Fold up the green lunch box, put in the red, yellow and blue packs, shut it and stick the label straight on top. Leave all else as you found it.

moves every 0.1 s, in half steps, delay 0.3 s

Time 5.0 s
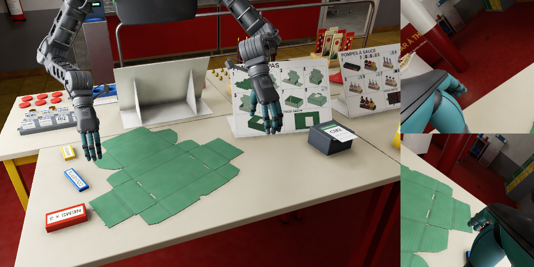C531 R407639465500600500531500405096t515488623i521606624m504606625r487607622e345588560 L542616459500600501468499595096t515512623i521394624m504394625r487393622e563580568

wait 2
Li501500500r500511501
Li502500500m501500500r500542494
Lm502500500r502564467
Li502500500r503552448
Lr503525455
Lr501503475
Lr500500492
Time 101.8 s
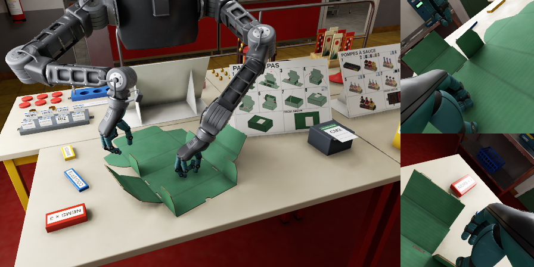C531 R432635460525595518423531443030t515525624i524570626m506569625r490541566e354576497 L486664462503600501593496537027t515473624i523431625m506431625r490459564e552574534

R500454500e500454500 L500452500e500452500
R500458503e498454501 L498456501e497454500
R500456500e498454501 L500454500e499454498
R500456500e498454501 L502454499e500454500
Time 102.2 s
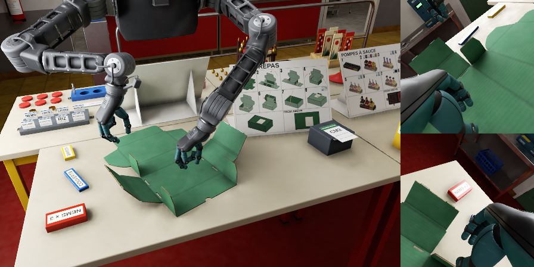C531 R432624460525595518423531443030t515525624i524570626m506569625r490541566e354566497 L486655463505600501593495537029t515475624i523430625m506431625r490460566e553564533

R500456500e500454500 L500456500e500456500
R500458500e500456500 L500458500e497458500
R499460498e500456500 L500462500e497460500
R500470500e501460502 L500470500e494464499
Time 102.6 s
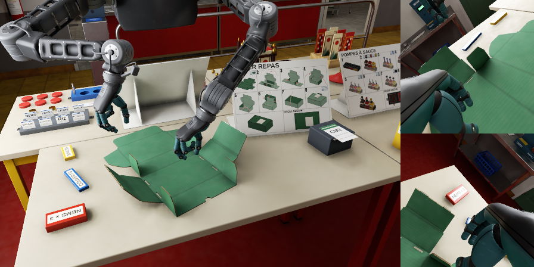C531 R432615461525595518423531443030t515525624i524570626m506569625r490541566e354557497 L486646463505600501593495537030t515476624i523430625m506431625r490460566e553554533

R500484500e501476502 L500484500
Re500490500
hold
hold
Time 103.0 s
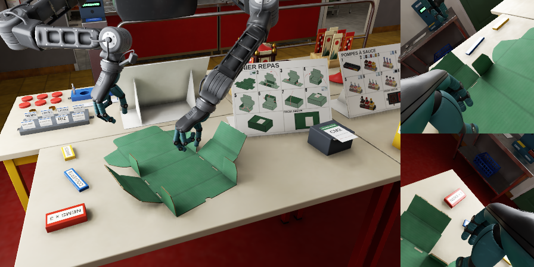C531 R432607461524595518423531443030t515525624i524570626m506569625r490541566e354548497 L486638463505600501593495537030t515476624i523430625m506431625r490460566e552546533

hold
hold
B500499501
B500491510
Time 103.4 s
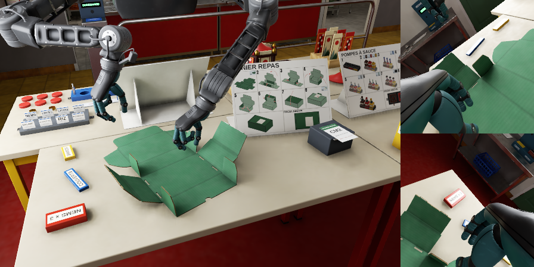C531 R432606461524595518423531443030t515525624i524570626m506569625r490541566e354547497 L486637463505600501593495537030t515476624i523430625m506431625r490460566e552545533

B500478526
B500462544
R496498498 B499450559
B496441568
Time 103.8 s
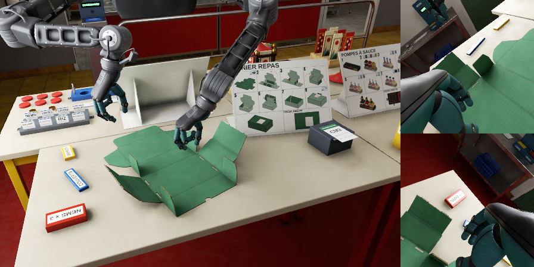C531 R432606460524595519424531442030t515525624i524570626m506569625r490541566e353547496 L487637463505600501592495538030t515476624i523430625m506431625r490460566e551545534

L498500501 B493438572
B491440570
B489447563
B489458552
